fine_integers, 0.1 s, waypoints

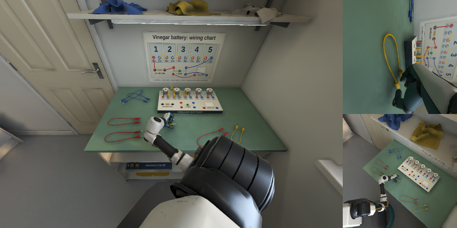R 361 -469 861, -42 -55 -72, 79 -61 0, 12, tips 17 28 106, 17 66 108, 6 43 74, -10 40 66, -21 39 60. Base. Head -50 45. Camera 52 -66 1484, 44 -54 -72, -77 -64 1
36121,-46908,86125,23687,11653,-9595,1208,1726,2770,10595,1732,6626,10775,611,4330,7391,-960,4003,6599,-2100,3927,5987,0,0,0,-8813,7848

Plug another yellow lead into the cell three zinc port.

35722,-46678,85829,23704,11641,-9542,1158,1722,2779,10586,1744,6713,10763,578,4337,7308,-965,3997,6557,-2163,3937,5936,66,-46,2,-8716,7848
